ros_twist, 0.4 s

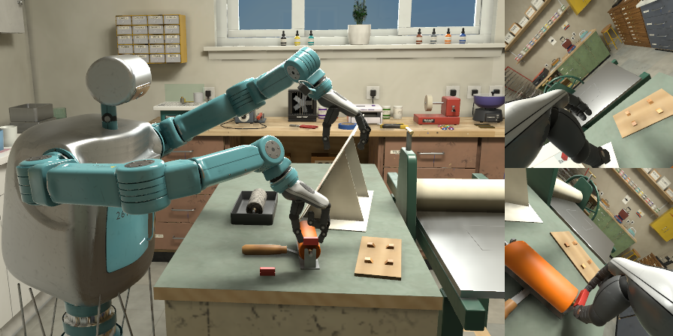R 649 -28 77, 1 0 -100, 95 33 1, 18, tips 16 23 124, 15 66 126, 7 45 62. L 678 174 255, 0 0 -100, -95 -32 0, 68, tips 15 -5 125, 21 -88 126, 4 -88 126. Base. Camera 937 -1165 511, -34 91 -23, 94 35 -1

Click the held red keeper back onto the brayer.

right_twist: {linear: {x: 0.002, y: -0.006, z: -0.023}, angular: {x: 0.00, y: 0.01, z: -0.01}}
right_gripper: {position: 0.003}
right_thumb: {thumb_x: 0.000, thumb_y: 0.000, thumb_z: 0.000}
right_index: {index_x: 0.000, index_y: 0.000, index_z: 0.000}
right_middle: {middle_x: 0.000, middle_y: 0.000, middle_z: 0.000}
left_twist: {linear: {x: 0.000, y: 0.000, z: 0.000}, angular: {x: 0.00, y: 0.00, z: 0.00}}
left_gripper: {position: 0.068}
left_thumb: {thumb_x: 0.000, thumb_y: 0.000, thumb_z: 0.000}
left_index: {index_x: 0.000, index_y: 0.000, index_z: 0.000}
left_middle: {middle_x: 0.000, middle_y: 0.000, middle_z: 0.000}
cmd_vel: {linear: {x: 0.000, y: 0.000}, angular: {z: 0.000}}
